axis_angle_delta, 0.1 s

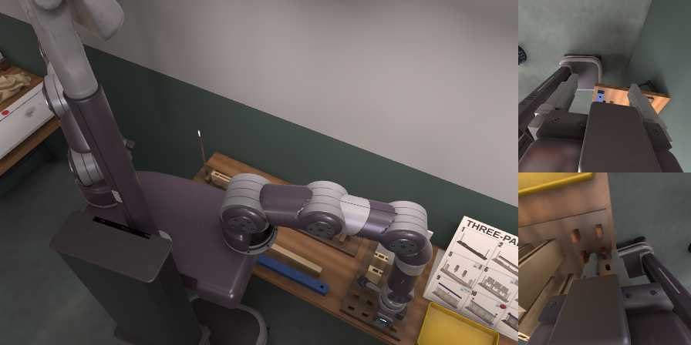R 114 -562 57, 0 0 -100, -99 17 0, 26. L 270 373 204, -1 -1 -100, 99 -17 -1, 94. Base. Camera -400 -393 1276, 58 22 -78, 34 -94 -2

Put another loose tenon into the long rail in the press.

right position: 0.0 -0.1 -1.3; rotation: -1.00 0.01 0.07 0.1
left position: 0.0 0.0 0.0; rotation: -0.81 0.58 -0.03 0.1
